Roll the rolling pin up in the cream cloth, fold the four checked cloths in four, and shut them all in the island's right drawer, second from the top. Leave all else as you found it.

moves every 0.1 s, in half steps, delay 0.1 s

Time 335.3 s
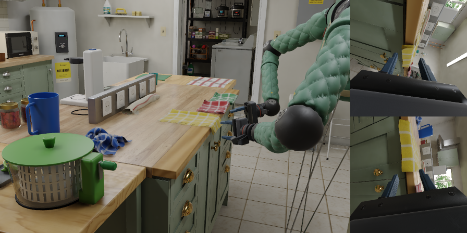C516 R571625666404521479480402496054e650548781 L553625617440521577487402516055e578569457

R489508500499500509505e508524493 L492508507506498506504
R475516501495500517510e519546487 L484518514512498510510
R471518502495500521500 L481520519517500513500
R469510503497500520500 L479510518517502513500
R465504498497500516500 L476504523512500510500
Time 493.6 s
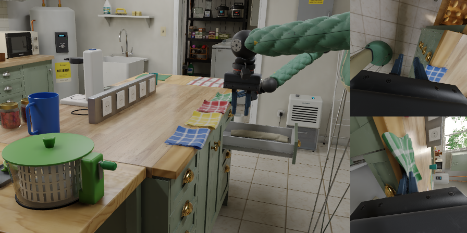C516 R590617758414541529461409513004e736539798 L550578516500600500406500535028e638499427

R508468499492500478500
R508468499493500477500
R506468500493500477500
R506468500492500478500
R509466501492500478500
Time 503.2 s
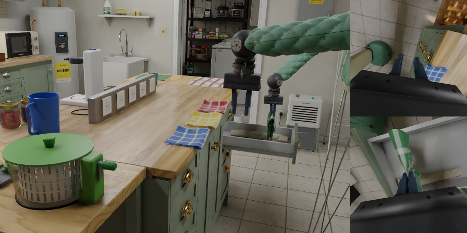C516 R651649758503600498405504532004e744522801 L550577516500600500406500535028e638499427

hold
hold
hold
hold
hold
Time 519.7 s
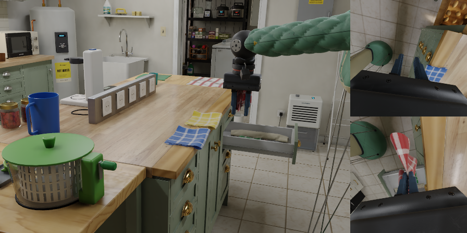C516 R590588707500600500405500532004e684542791 L550578516500600500406500535028e638499427

hold
hold
hold
hold
hold
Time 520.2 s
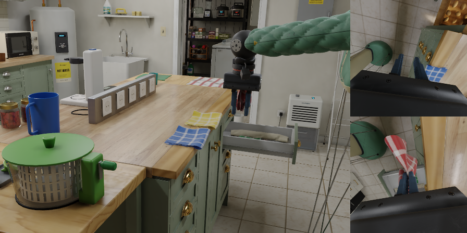C516 R590588707500600500405500532004e684542791 L550578516500600500406500535028e638499427

hold
hold
hold
hold
hold
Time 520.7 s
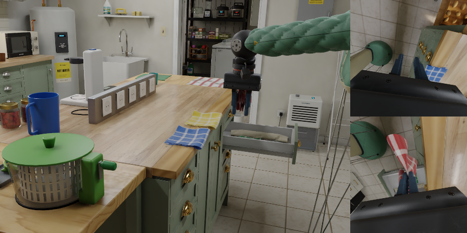C516 R590588707500600500405500532004e684542791 L550578516500600500406500535028e638499427

hold
hold
hold
hold
hold
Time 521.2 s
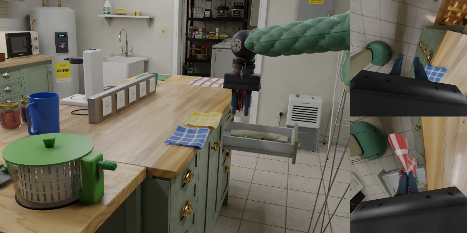C516 R590588707500600500405500532004e684542791 L550578516500600500406500535028e638499427

hold
hold
hold
hold
hold
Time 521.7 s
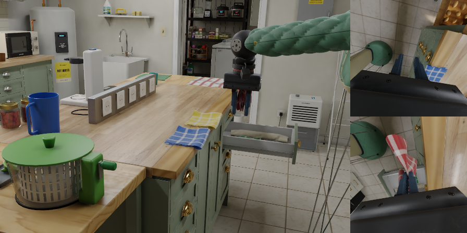C516 R590588707500600500405500532004e684542791 L550578516500600500406500535028e638499427

hold
hold
hold
hold
hold
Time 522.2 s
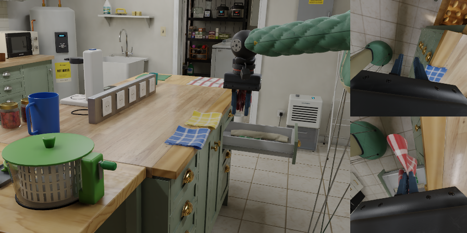C516 R590588707500600500405500532004e684542791 L550578516500600500406500535028e638499427

hold
R525510521499500496500e518492508
R547520540498500494500
R560524552498500494500
R558526551498500494500
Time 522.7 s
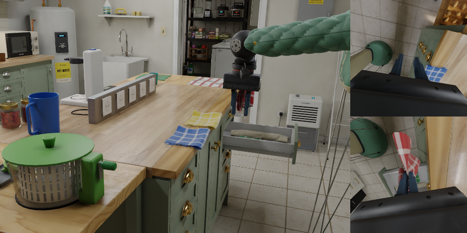C516 R596591712503600499405503532004e690540794 L550578516500600500406500535028e638499427

R555528550498500494500
R552528547498500494500
R550528548498500494500
R548530548498500494500
R546530549498500494500
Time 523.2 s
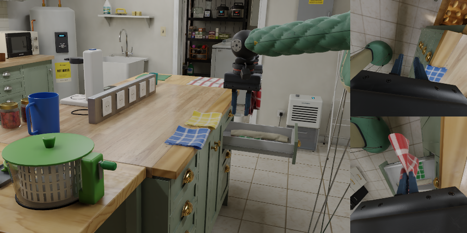C516 R609599725507600497406508532004e708537798 L550578516500600500406500535028e638499427

R544532550498500494500
R543532552498500494500
R543534552498500494500
R540536551
R538536550500500496500
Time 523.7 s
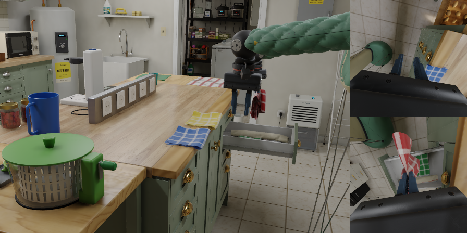C516 R621609740512599495406513532004e725533800 L550578516500600500406500535028e638499427

R539538552500500496500
R536536551499500496500
R535540553499500496500
R533540549499500496500e520490501
R532542552499500496500
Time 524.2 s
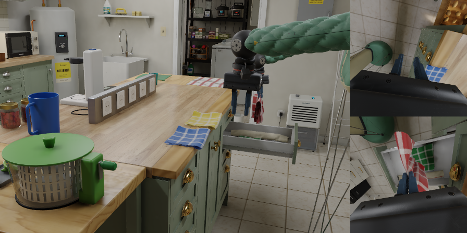C516 R629619752516599495406516531004e733531801 L550578516500600500406500535028e638499427

R531542550499500496500
R530544551499500496500
R528540547
R518524532499500498500
R508508510
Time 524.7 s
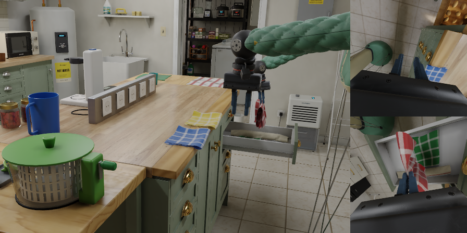C516 R637631765518598493407519531004e739528801 L550577516500600500406500535028e638499427

hold
hold
hold
hold
R502496499
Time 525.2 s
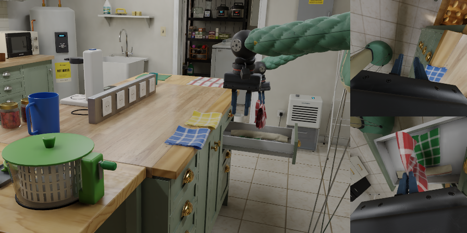C516 R637631765519598494407520531004e739528801 L550578516500600500406500535028e638499427

hold
R502496499
hold
hold
hold
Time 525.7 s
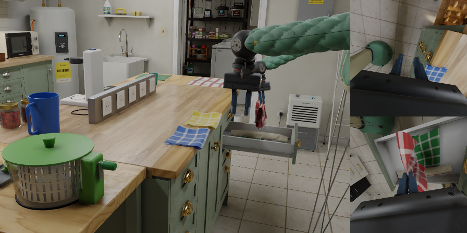C516 R637631765519598494407520531004e739528801 L550577516500600500406500535028e638499427

hold
hold
R530524489
R555552482
R563562481
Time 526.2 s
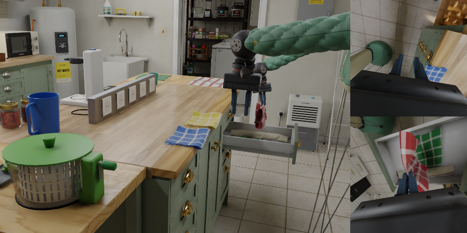C516 R640634763519598493407520531004e740528800 L550578516500600500406500535028e638499427

R554556484
R546556485
R536556487
R527554492
R521554494501500502500
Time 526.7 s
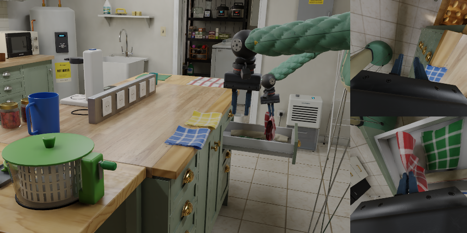C516 R652650759519598493407520531004e744531799 L551577516500600500406500535028e638499427

R516550496
R509542497501500502500
R500536500501500502500e482518498
R491528503501500502500
R481522507501500502500
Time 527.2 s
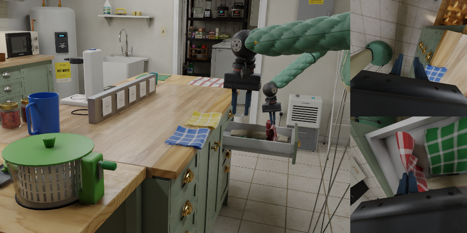C516 R653663759517598494407518531004e741536798 L551577516500600500406500535028e638499427

R478522508501500502500
R474520510
R472518510501500502500
R474514510
R476512509
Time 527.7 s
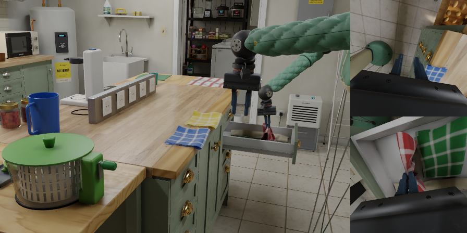C516 R647668761515599494406516531004e737541798 L550578516500600500406500535028e638499427

R476512509
R476510509
R474510510
R474508510
R476508509
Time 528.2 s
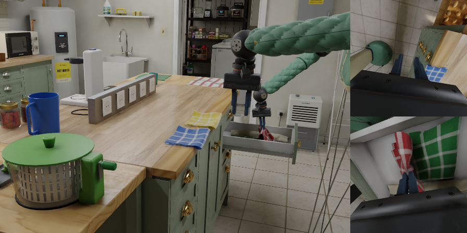C516 R639672764516599494407517531004e731546796 L550578516500600500406500535028e638499427

R476508509
R476508509
R474506510
R476506509
R478506508
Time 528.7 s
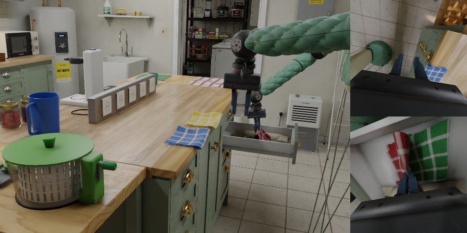C516 R632674766515599494406516531004e726550795 L550578516500600500406500535028e638499427

R488504507
hold
hold
hold
hold
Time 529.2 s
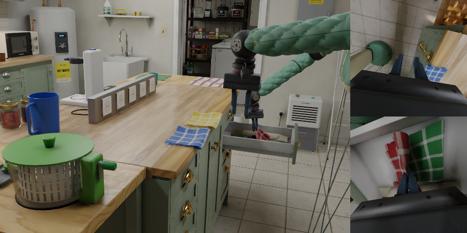C516 R630675767515599495406516531004e725551795 L550578516500600500406500535028e638499427

hold
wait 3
R494504502
R487510505
R483514506
R483514506
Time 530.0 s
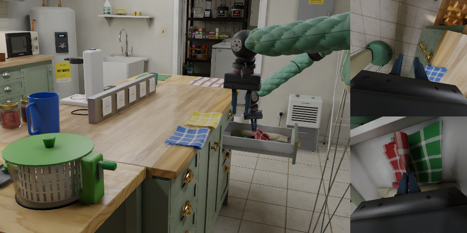C516 R628676767515599495406516531004e723552794 L550578516500600500406500535028e638499427

R483516506e470514494
R483518506
R481518507
R481522507
R482524504
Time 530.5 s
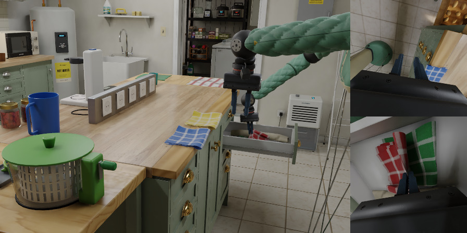C516 R623682769516599494406516531004e718555793 L550578516500600500406500535028e638499427

R485524506
R487520505
R488516502
R493514503
R494514502
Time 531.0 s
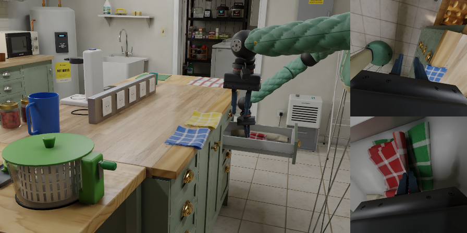C516 R619688770515599494406516531004e713560790 L550578516500600500406500535028e638499427

R498508501
hold
hold
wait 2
R501498502501500502510
R499498503501500504513
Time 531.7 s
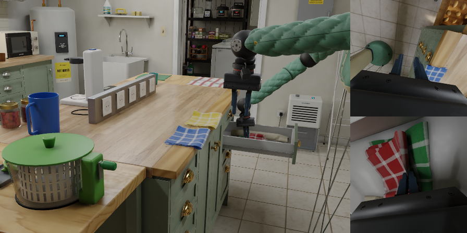C516 R618689770515599495406516531004e712561789 L550578516500600500406500535028e638499427

hold
R498498501501500502511
R498498501501500504500
R496498501
R494494502502500506500
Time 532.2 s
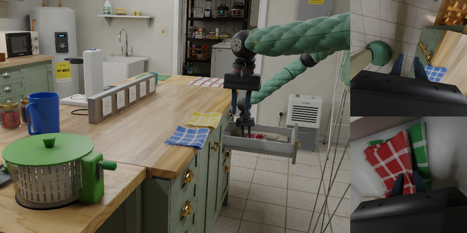C516 R618689770513599496406513532026e712561790 L550578516500600500406500535028e638499427

R493490503503500509504
R493486505502500512500
R491482503503500514500
R491478505504500511500
R493476503504500511500
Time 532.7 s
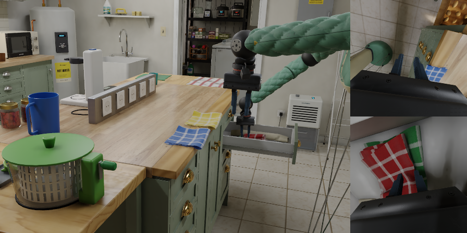C516 R615686771503600499405504532030e716559791 L550578516500600500406500535028e638499427

R494474502504500511500
R496470501502500512500
R498464501503500514500
R500460494506500517503
R501454487506500517500
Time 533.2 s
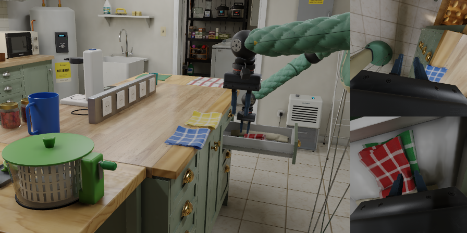C516 R613679772492600502405492532030e722554793 L550578516500600500406500535028e638499427

R502446482504500518505
R504442477504500518500
R505442474506500515500
R504462482503500509500
R502484493
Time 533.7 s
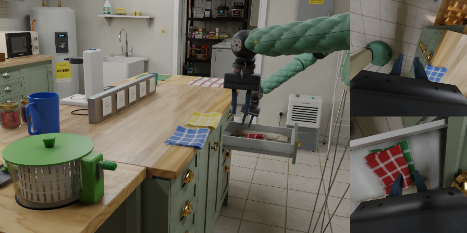C516 R614666767479598507408478531030e729548796 L551577516500600500406500535028e638499427

hold
hold
hold
hold
R497468469503498514504
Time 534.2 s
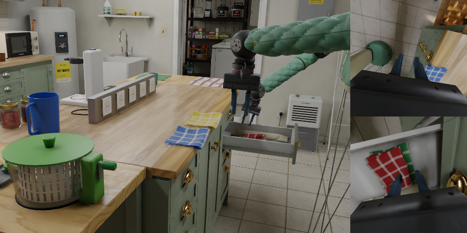C516 R614665766478597508408476531035e730548796 L550578516500600500406500535028e638499427

R492440439508496527507e516488503
R491428424510496533500
R488430421510496533504
R485436420509494531500
R483442419508494533504
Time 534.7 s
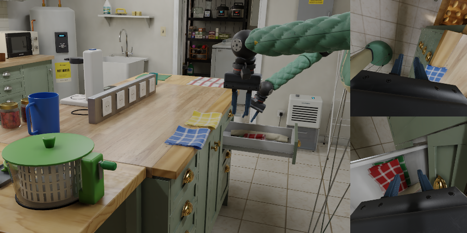C516 R611651751458590513414456526046e735546796 L551577516500600500406500535028e638499427

R479448420508494533500
R479456420508496533500
R477462417506496528500
R477468417506496521503
R477470415505494519500
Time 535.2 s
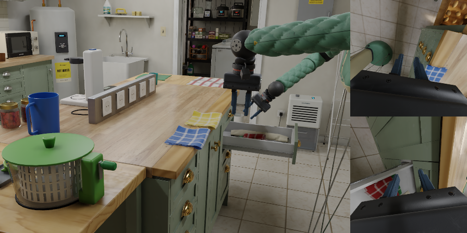C516 R605638728433572516430431518053e734557792 L550578516500600500406500535028e638499427

R477472415503494520500e464556473
R476472413503496520500e462558472
R474474412503496520503
R475478411503496518500
R475478409503494518500
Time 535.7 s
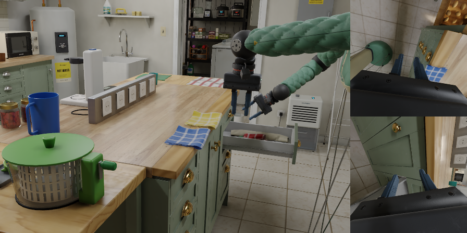C516 R598631704421559516442419512056e726573783 L550578516500600500406500535028e638499427

R472478408503494520500
R473480410503496520500e453568447
R473482410503496520500e450566446
R470482409503496520504
R470486409504494518500
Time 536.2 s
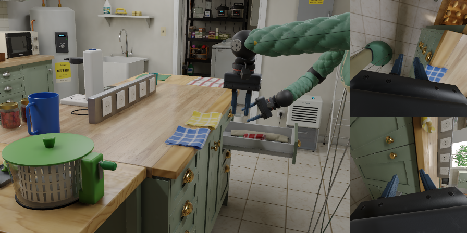C516 R590626680411544514457410508056e715591770 L550578516500600500406500535028e638499427

R468486409504494518500
R463488413502496516500e444554436
R456488412501496515500e436550432
R444490414501496515500e431544430
R438492419501494515500e429538430
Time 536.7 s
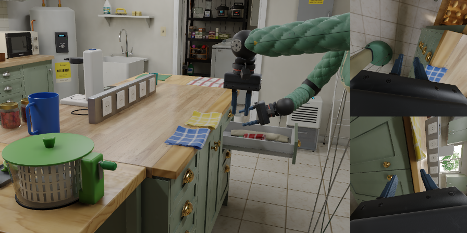C516 R581624658406532511469405504060e705603756 L550578516500600500406500535028e638499427

R432492421500494513500e427534429
R434492426500496511500e429528430
R462492454501498508500
R487496481
R504498500
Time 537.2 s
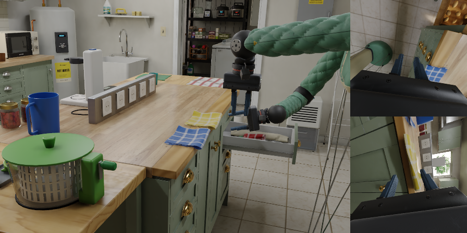C516 R564622639403521508479402502060e689611739 L550578516500600500406500535028e638499427

hold
hold
hold
R484496504500500500497
R468494506
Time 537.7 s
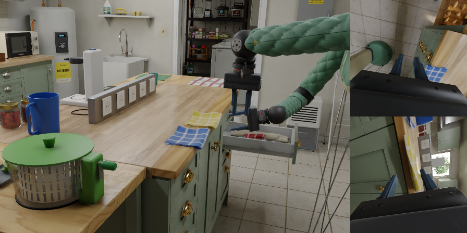C516 R565622639403521508479402502060e689611739 L550577516500600500406500535028e638499427

R460492508
R465492509500500500497
R465492509
R462492508e464488496
R462492508
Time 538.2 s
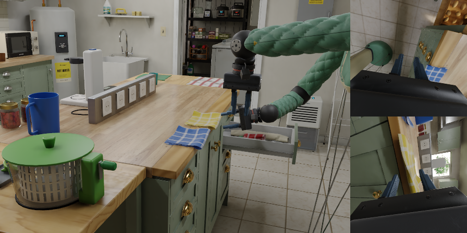C516 R554621641403521508479402502054e682609738 L550578516500600500406500535028e638499427

R464492507500500500487
R482496504
R496496501500500500489
R505500502
R507500502500500500491
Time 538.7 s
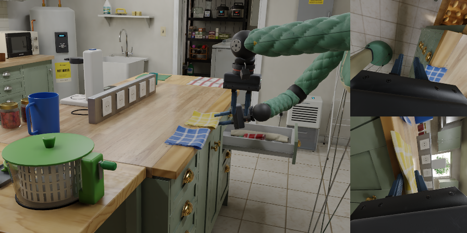C516 R548621642403521508479402502030e679608738 L550578516500600500406500535028e638499427

R507502502
R504504500500500500492
R504506500
R504506500498500501493
R504506500
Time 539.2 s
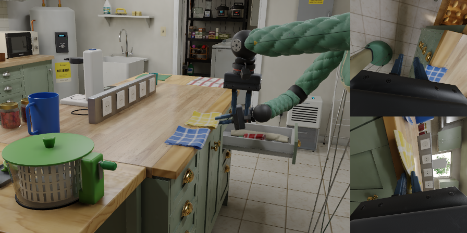C516 R549622642403521508479402502005e680608737 L550578516500600500406500535028e638499427

R504506500
hold
hold
R503498501500500500508
R503498501502500499490
hold
